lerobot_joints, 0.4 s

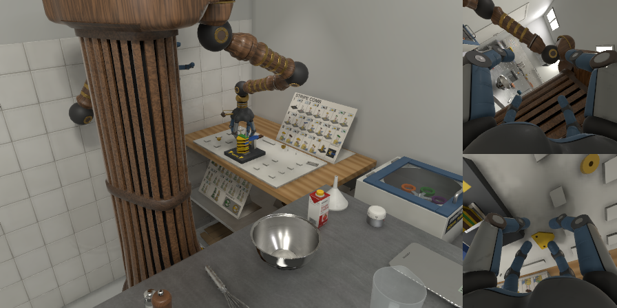R joints 33 65 -113 96 61 -72 75, 585 -64 917, -1 0 -100, 100 -3 -1, 60, tips 0 -41 179, 39 0 179, 0 39 178, -39 0 178. L joints -48 -36 51 141 136 -82 130, 258 94 1387, -25 -92 30, 38 19 90, 138, tips 0 79 179, 78 0 179, 0 -79 179, -78 0 179. Torso joints 572. Base. Camera -1034 -995 1714, 76 48 -44, 52 -85 -2
{"right_j1.pos": 32.8, "right_j2.pos": 64.9, "right_j3.pos": -112.8, "right_j4.pos": 96.1, "right_j5.pos": 61.3, "right_j6.pos": -72.3, "right_j7.pos": 74.7, "right_grip.pos": 31, "right_thumb_x.pos": 0.0, "right_thumb_y.pos": -40.8, "right_thumb_z.pos": 178.8, "right_index_x.pos": 38.9, "right_index_y.pos": -0.2, "right_index_z.pos": 178.5, "right_middle_x.pos": 0.1, "right_middle_y.pos": 39.1, "right_middle_z.pos": 178.3, "right_ring_x.pos": -39.1, "right_ring_y.pos": -0.5, "right_ring_z.pos": 178.3, "left_j1.pos": -48.4, "left_j2.pos": -36.3, "left_j3.pos": 50.8, "left_j4.pos": 141.3, "left_j5.pos": 135.7, "left_j6.pos": -82.0, "left_j7.pos": 130.4, "left_grip.pos": 71, "left_thumb_x.pos": 0.0, "left_thumb_y.pos": 78.9, "left_thumb_z.pos": 179.0, "left_index_x.pos": 78.2, "left_index_y.pos": 0.0, "left_index_z.pos": 178.7, "left_middle_x.pos": 0.0, "left_middle_y.pos": -78.6, "left_middle_z.pos": 178.9, "left_ring_x.pos": -78.2, "left_ring_y.pos": 0.0, "left_ring_z.pos": 178.7, "t1.pos": 572.0, "forward.pos": 0.0, "left.pos": 0.0, "turn_left.pos": 0.0}

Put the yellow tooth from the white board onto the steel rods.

{"right_j1.pos": 34.1, "right_j2.pos": 63.4, "right_j3.pos": -110.3, "right_j4.pos": 94.8, "right_j5.pos": 60.4, "right_j6.pos": -74.2, "right_j7.pos": 87.9, "right_grip.pos": 37, "right_thumb_x.pos": 0.0, "right_thumb_y.pos": -46.6, "right_thumb_z.pos": 178.8, "right_index_x.pos": 45.9, "right_index_y.pos": -0.2, "right_index_z.pos": 178.6, "right_middle_x.pos": 0.1, "right_middle_y.pos": 46.1, "right_middle_z.pos": 178.3, "right_ring_x.pos": -46.1, "right_ring_y.pos": -0.5, "right_ring_z.pos": 178.3, "left_j1.pos": -48.5, "left_j2.pos": -36.3, "left_j3.pos": 51.0, "left_j4.pos": 141.5, "left_j5.pos": 135.8, "left_j6.pos": -81.9, "left_j7.pos": 130.6, "left_grip.pos": 71, "left_thumb_x.pos": 0.0, "left_thumb_y.pos": 78.6, "left_thumb_z.pos": 179.0, "left_index_x.pos": 78.6, "left_index_y.pos": 0.0, "left_index_z.pos": 178.7, "left_middle_x.pos": 0.0, "left_middle_y.pos": -78.5, "left_middle_z.pos": 178.7, "left_ring_x.pos": -78.6, "left_ring_y.pos": 0.0, "left_ring_z.pos": 178.7, "t1.pos": 570.5, "forward.pos": 0.0, "left.pos": 0.0, "turn_left.pos": 0.0}
